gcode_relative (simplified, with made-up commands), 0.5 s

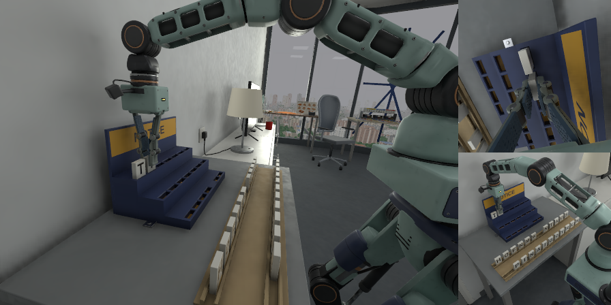R 699 78 136, -1 0 -100, 100 -2 -1, 11. Base. Camera 392 544 312, 18 -94 -28, -98 -21 6

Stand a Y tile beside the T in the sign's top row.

G91 G1 X-0.1 Y0.0 Z-0.3 A0.0 B0.0 C0.0 S29.2
